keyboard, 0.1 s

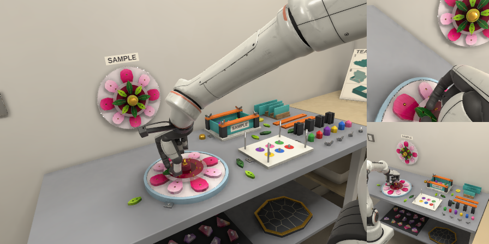R -80 391 620, 0 100 0, -42 0 91, 6, tips 25 46 155, 25 84 157, 9 64 89, -14 60 80, -31 60 72. Base. Camera 426, -4 34 94, 99 11 0

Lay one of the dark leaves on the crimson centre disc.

> a1 r1 x3 thumb 0 -3 1 index 0 2 1
